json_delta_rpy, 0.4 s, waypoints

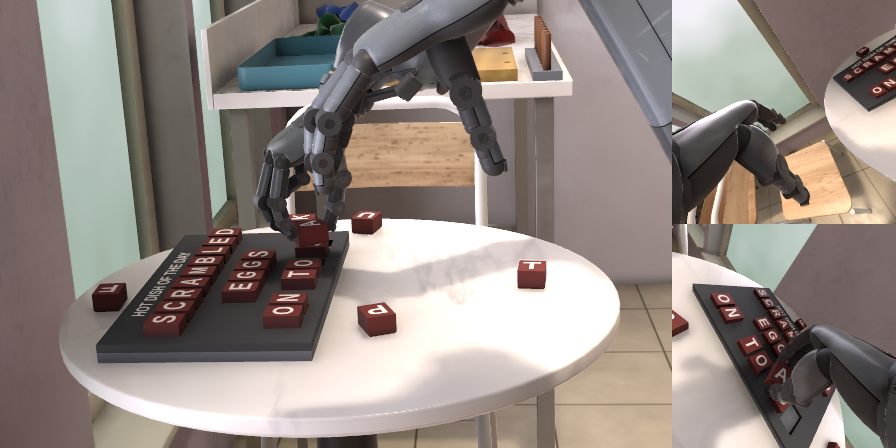R 520 -343 68, 0 0 -100, 93 36 0, 31, tips 17 22 123, 26 70 124, 6 69 125, -13 42 57. L 427 100 236, 0 0 -100, -100 0 0, 96, tips 17 13 122, 29 -106 123, 6 -107 125, -18 -107 121. Base. Camera 469 872 419, 2 -96 -28, -100 0 -6

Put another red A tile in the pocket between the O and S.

{"right": {"position": {"x": 5.2, "y": 1.3, "z": -0.3}, "rotation": {"roll": 0.8, "pitch": -0.9, "yaw": -23.6}, "grip": 0.16, "thumb": {"thumb_x": 0.9, "thumb_y": 14.0, "thumb_z": -3.0}, "index": {"index_x": 0.0, "index_y": -5.2, "index_z": -1.2}, "middle": {"middle_x": 0.0, "middle_y": -7.4, "middle_z": -2.5}, "ring": {"ring_x": 0.2, "ring_y": -0.8, "ring_z": 0.4}}, "left": {"position": {"x": -0.3, "y": 0.1, "z": 0.1}}, "base": {"forward": 0.1, "left": 0.0, "turn_left": 0.0}}
